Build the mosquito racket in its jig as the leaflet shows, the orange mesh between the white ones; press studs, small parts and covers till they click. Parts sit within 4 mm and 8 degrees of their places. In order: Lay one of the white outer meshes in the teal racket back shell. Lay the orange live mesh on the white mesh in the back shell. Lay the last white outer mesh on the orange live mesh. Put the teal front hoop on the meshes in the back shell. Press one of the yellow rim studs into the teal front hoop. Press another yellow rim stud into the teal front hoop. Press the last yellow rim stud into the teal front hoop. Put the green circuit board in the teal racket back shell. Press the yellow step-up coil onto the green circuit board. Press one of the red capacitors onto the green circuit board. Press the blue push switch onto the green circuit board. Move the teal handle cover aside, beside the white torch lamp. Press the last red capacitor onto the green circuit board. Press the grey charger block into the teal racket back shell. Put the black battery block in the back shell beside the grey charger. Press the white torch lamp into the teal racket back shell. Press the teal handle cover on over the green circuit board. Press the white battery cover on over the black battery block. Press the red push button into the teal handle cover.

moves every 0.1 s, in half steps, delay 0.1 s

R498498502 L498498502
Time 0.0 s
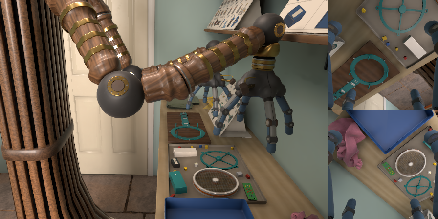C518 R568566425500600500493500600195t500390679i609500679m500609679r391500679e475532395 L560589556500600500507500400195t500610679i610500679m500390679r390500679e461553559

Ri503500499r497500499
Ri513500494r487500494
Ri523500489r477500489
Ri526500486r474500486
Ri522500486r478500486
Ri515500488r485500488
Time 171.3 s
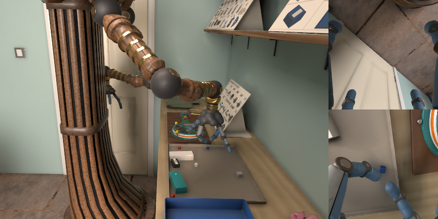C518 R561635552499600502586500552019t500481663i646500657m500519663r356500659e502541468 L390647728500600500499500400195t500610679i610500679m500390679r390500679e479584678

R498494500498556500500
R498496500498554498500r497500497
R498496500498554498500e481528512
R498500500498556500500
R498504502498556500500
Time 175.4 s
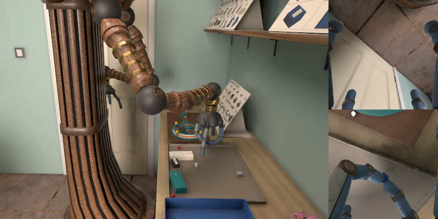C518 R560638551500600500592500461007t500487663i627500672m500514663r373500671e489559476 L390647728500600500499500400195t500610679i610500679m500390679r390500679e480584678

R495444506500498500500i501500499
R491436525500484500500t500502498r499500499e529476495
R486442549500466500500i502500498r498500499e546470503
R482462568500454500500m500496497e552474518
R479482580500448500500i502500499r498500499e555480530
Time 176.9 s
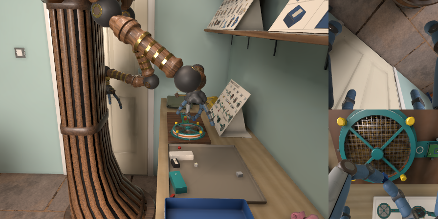C518 R547624605500600499568501574007t500487663i631500669m500514663r369500669e524544502 L390648729500600500499500400195t500610679i610500679m500390679r390500679e480584678

R477498582502446500500
R477498582502446500500
R477502582502446500500
R477510578502448500500e523482579
R483530562502458498500
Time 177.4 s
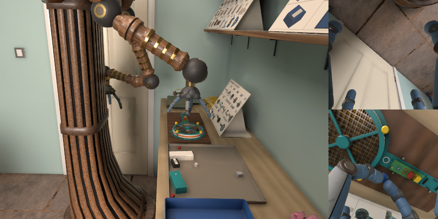C518 R541624629499600499521501598007t500487663i631500669m500514663r369500669e533539524 L390647729500600500499500400195t500610679i610500679m500390679r390500679e480584678

R487548545502472498500
R490548521502486500500
R496538502
R498520496
R498506496
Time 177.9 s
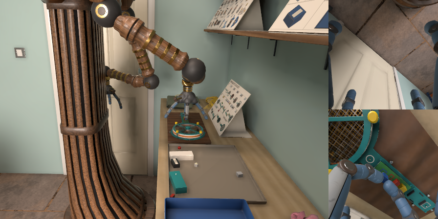C518 R538635637499600499503501600007t500487663i631500669m500514663r369500669e534540536 L390647729500600500499500400195t500610679i610500679m500390679r390500679e480584678

hold
hold
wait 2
R498498496
hold
hold
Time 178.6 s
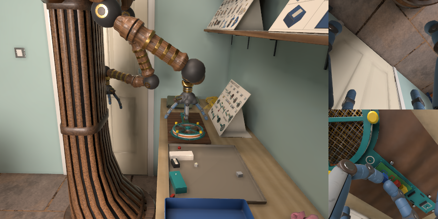C518 R539636637500600500503500600007t500487663i631500669m500514663r369500669e533541535 L390647729500600500499500400195t500610679i610500679m500390679r390500679e479584678

hold
R498502500
R498506500
R498508500
R498506498
R498506498
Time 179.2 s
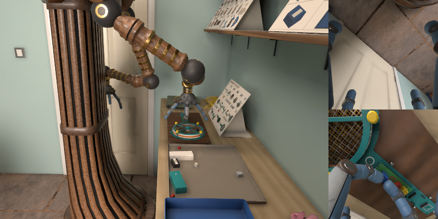C518 R539637637500600500503500600007t500487663i631500669m500514663r369500669e533542536 L390647729500600500499500400195t500610679i610500679m500390679r390500679e480584678

R498506498
R498506498
R498508498
R498504498
hold
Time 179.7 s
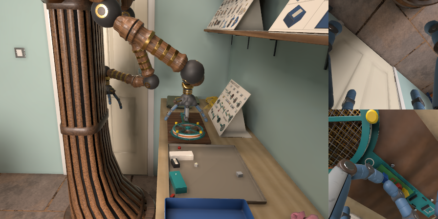C518 R539639637500600500503500600007t500487663i631500669m500514663r369500669e532543536 L390647729500600500499500400195t500610679i610500679m500390679r390500679e480584678

hold
Rt500501499m500498499
Rt500500501m500499500
Rt500499500m500501500
R498502498t500498500m500502500
Rt500497500m500503500
Rt500496500m500504500
Rm500504500
Rt500498500i504500497m500502500r496500497
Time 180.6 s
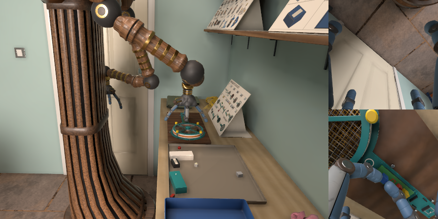C518 R539639637500600500503500600014t500483662i631500669m500517662r369500669e532543536 L390647729500600500499500400195t500610679i610500679m500390679r390500679e480584678

R498488498i507500495m500501501r493500495
R498472498e510482499
R496456481500504500500i508500495r492500494
R491448453500510500500i507500495r492500494
R487458424500518500500t500494500i506500495m500506500r493500494
